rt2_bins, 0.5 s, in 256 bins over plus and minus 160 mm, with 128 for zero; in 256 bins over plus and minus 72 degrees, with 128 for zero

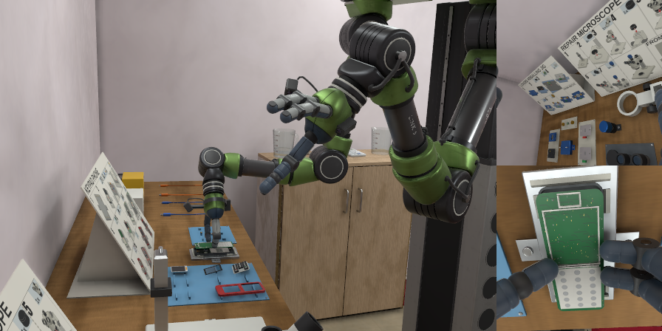R 506 -315 30, 0 1 -100, -26 -96 -1, 31, tips 0 -25 129, 12 23 131, -12 23 131. L 703 348 432, 90 24 -37, -19 -55 -81, 126, tips 0 75 145, 12 -74 147, -12 -74 147. Base. Camera 1049 942 557, -45 -87 -21, -89 45 3

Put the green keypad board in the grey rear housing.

0 128 129 121 128 127 128 223 128 128 128 128 128 128 128 128 128 128 128 128 128 128 128 0 128 128 128 128 128 128 128 128 128 128 128 128
